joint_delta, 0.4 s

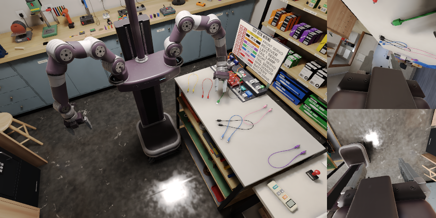R joints 60 27 28 103 0 23 -60, 238 -499 121, 0 0 -100, 0 -100 0, 94. L joints 77 26 64 73 -115 -65 -147, 302 423 119, 75 -43 -51, 36 90 -24, 46. Torso joints 774. Base. Camera 966 -175 978, -61 17 -78, 36 93 -8

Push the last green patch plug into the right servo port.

R500500500500499499501500 L442654426340332444405500 B500500500
